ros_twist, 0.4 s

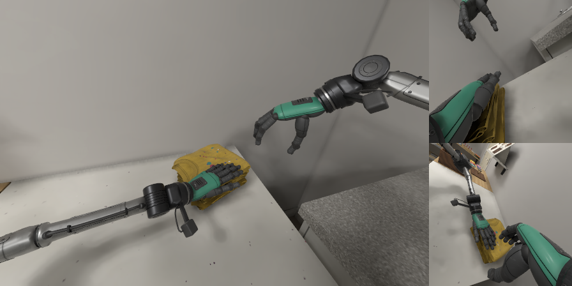R 523 -174 1044, 6 17 -98, 31 94 18, 70, tips 15 5 125, 21 89 126, 4 89 126, -13 90 122, -27 88 110. L 528 -41 844, 31 -43 -85, -50 68 -53, 29, tips 56 -104 74, 27 -143 97, 5 -153 102, -18 -145 98, -40 -123 85. Base. Head -2 22. Camera 172 -3 1271, 85 -3 -53, -3 -100 1

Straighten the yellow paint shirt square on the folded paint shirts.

right_twist: {linear: {x: 0.000, y: 0.000, z: 0.000}, angular: {x: 0.00, y: 0.00, z: 0.00}}
right_gripper: {position: 0.070}
right_thumb: {thumb_x: 0.000, thumb_y: 0.000, thumb_z: 0.000}
right_index: {index_x: 0.000, index_y: 0.000, index_z: 0.000}
right_middle: {middle_x: 0.000, middle_y: 0.000, middle_z: 0.000}
right_ring: {ring_x: 0.000, ring_y: 0.000, ring_z: 0.000}
right_little: {little_x: 0.000, little_y: 0.000, little_z: 0.000}
left_twist: {linear: {x: -0.001, y: 0.001, z: -0.020}, angular: {x: 0.00, y: 0.00, z: 0.00}}
left_gripper: {position: 0.029}
left_thumb: {thumb_x: 0.000, thumb_y: 0.000, thumb_z: 0.000}
left_index: {index_x: 0.000, index_y: 0.000, index_z: 0.000}
left_middle: {middle_x: -0.003, middle_y: 0.000, middle_z: 0.000}
left_ring: {ring_x: 0.000, ring_y: 0.000, ring_z: 0.000}
left_little: {little_x: 0.000, little_y: 0.000, little_z: 0.000}
cmd_vel: {linear: {x: 0.000, y: 0.000}, angular: {z: 0.000}}
head: {pan: 0.00, tilt: 0.00}
